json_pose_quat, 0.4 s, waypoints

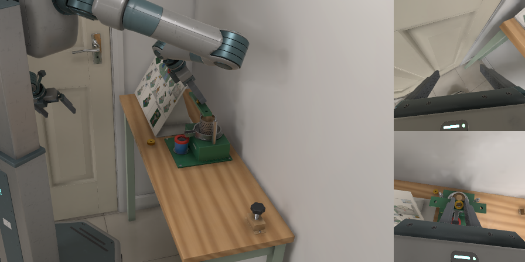R 462 -387 238, 45 -33 -83, -59 -81 0, 28. L 317 284 -12, 58 6 -81, 47 -84 27, 128. Base. Camera -865 -1281 1059, 71 48 -52, 59 -81 5
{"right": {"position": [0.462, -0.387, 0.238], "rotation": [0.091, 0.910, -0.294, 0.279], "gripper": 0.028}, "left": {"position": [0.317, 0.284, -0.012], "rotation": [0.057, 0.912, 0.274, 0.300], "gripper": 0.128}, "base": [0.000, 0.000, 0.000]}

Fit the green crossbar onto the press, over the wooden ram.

{"right": {"position": [0.476, -0.398, 0.238], "rotation": [0.087, 0.909, -0.295, 0.280], "gripper": 0.019}, "left": {"rotation": [0.053, 0.911, 0.274, 0.304]}}
